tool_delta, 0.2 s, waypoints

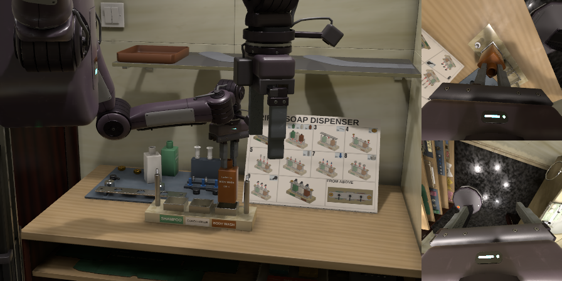R 78 228 811, 0 100 0, 15 0 -99, 110. L 55 535 1630, 0 100 -1, -82 0 -57, 23. Base. Camera 721, 0 28 96, 100 -1 0

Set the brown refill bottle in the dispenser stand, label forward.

R500500500500500500500 L500500500500500500496 B500500500
